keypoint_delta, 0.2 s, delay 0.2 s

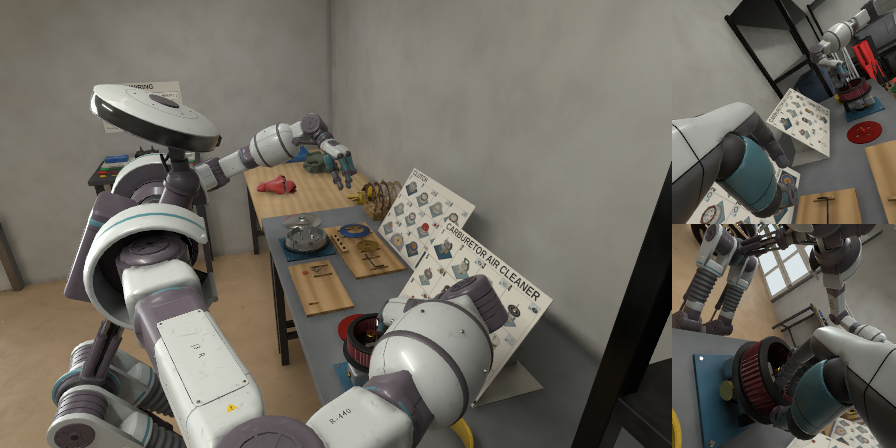R 141 614 701, 9 90 43, -85 -15 50, 22, tips 21 37 153, 33 79 154, 9 80 154. L 24 485 1343, 24 92 -30, -58 38 72, 12, tips 22 -35 153, 23 -81 155, 9 -54 92. Base. Camera 774, 0 43 90, 100 1 0

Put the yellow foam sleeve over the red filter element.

R507451490t500500500i500500500m500500500 L500500500497502504503498497t500500500i500500500m500500500 B500500500
